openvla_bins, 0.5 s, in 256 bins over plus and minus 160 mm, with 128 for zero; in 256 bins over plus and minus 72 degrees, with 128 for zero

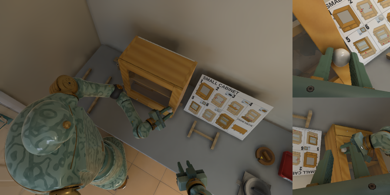R 168 299 799, -11 -28 95, -99 13 -8, 30. L 135 78 1043, 78 -49 39, 42 87 26, 30. Base. Camera 1181, -1 -42 -91

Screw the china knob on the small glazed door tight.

128 128 128 128 128 128 69 128 128 128 82 157 105 96 128 128 128
